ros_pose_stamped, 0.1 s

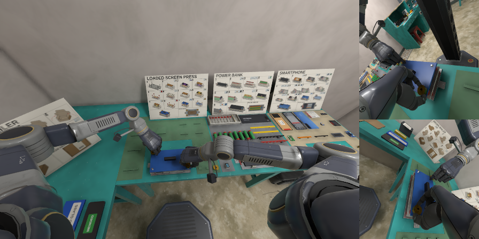R 321 -65 74, 0 1 -100, 32 95 1, 10, tips 14 29 124, 16 64 125, 6 44 68, -10 40 60, -21 39 55. L 407 107 74, 0 -1 -100, 66 75 0, 12, tips 15 -27 124, 16 -63 125, 6 -44 73, -10 -40 65, -21 -39 59. Base. Camera 111 -6 667, 65 -6 -76, -8 -100 0
right_pose: {position: {x: 0.3208, y: -0.0649, z: 0.0739}, orientation: {x: -0.160, y: -0.987, z: -0.004, w: 0.001}}
right_gripper: {position: 0.0101}
right_thumb: {thumb_x: 0.0141, thumb_y: 0.0289, thumb_z: 0.1235}
right_index: {index_x: 0.0159, index_y: 0.0642, index_z: 0.1245}
right_middle: {middle_x: 0.0064, middle_y: 0.0437, middle_z: 0.0679}
right_ring: {ring_x: -0.0097, ring_y: 0.0401, ring_z: 0.0603}
right_little: {little_x: -0.0207, little_y: 0.0390, little_z: 0.0545}
left_pose: {position: {x: 0.4073, y: 0.1071, z: 0.0737}, orientation: {x: 0.352, y: 0.936, z: -0.003, w: 0.002}}
left_gripper: {position: 0.0119}
left_thumb: {thumb_x: 0.0154, thumb_y: -0.0268, thumb_z: 0.1240}
left_index: {index_x: 0.0159, index_y: -0.0634, index_z: 0.1245}
left_middle: {middle_x: 0.0065, middle_y: -0.0440, middle_z: 0.0734}
left_ring: {ring_x: -0.0096, ring_y: -0.0400, ring_z: 0.0649}
left_little: {little_x: -0.0214, little_y: -0.0389, little_z: 0.0586}
base: {forward: 0.0000, left: 0.0000, turn_left: 0.000}

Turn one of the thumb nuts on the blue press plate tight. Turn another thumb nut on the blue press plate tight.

right_pose: {position: {x: 0.3208, y: -0.0660, z: 0.0735}, orientation: {x: -0.266, y: -0.964, z: 0.000, w: 0.000}}
right_gripper: {position: 0.0000}
right_thumb: {thumb_x: 0.0168, thumb_y: 0.0484, thumb_z: 0.1173}
right_index: {index_x: 0.0181, index_y: 0.0468, index_z: 0.1183}
right_middle: {middle_x: 0.0064, middle_y: 0.0437, middle_z: 0.0657}
right_ring: {ring_x: -0.0097, ring_y: 0.0411, ring_z: 0.0573}
right_little: {little_x: -0.0206, little_y: 0.0400, little_z: 0.0525}
left_pose: {position: {x: 0.4072, y: 0.1063, z: 0.0731}, orientation: {x: 0.456, y: 0.890, z: 0.001, w: 0.000}}
left_gripper: {position: 0.0000}
left_thumb: {thumb_x: 0.0170, thumb_y: -0.0483, thumb_z: 0.1174}
left_index: {index_x: 0.0186, index_y: -0.0450, index_z: 0.1181}
left_middle: {middle_x: 0.0065, middle_y: -0.0440, middle_z: 0.0704}
left_ring: {ring_x: -0.0096, ring_y: -0.0400, ring_z: 0.0619}
left_little: {little_x: -0.0203, little_y: -0.0388, little_z: 0.0566}
base: {forward: -0.0001, left: 0.0002, turn_left: 0.000}
